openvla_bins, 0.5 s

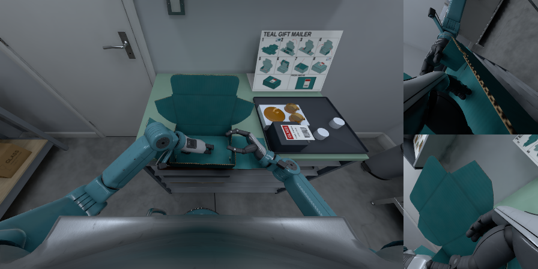R 109 30 531, -100 1 6, 2 -90 44, 43, tips 24 21 124, 21 79 125, 7 79 125. L -20 74 584, 2 28 96, -100 2 2, 96, tips 15 12 122, 21 -102 125, 4 -103 125. Base. Head 0 56. Camera 540, 0 -56 -83

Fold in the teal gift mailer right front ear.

127 127 128 128 129 128 91 127 135 128 128 123 128 127 127 128 128 128 128 128 128 128 225 128 128 128 128 128 128 128 128 128 128 128 128 128 128
